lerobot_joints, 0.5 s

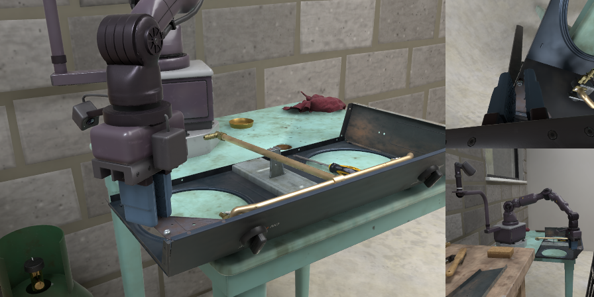R joints -23 71 -52 73 57 63 95, 510 -44 92, 0 0 -100, -77 64 0, 15. Camera 960 -32 307, -93 16 -32, 18 98 -4
{"j1.pos": -23.4, "j2.pos": 70.7, "j3.pos": -52.4, "j4.pos": 73.4, "j5.pos": 57.2, "j6.pos": 62.6, "j7.pos": 94.7, "grip.pos": 16}

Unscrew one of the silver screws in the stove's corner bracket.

{"j1.pos": -23.4, "j2.pos": 70.8, "j3.pos": -52.3, "j4.pos": 73.5, "j5.pos": 57.2, "j6.pos": 62.4, "j7.pos": 94.7, "grip.pos": 8}
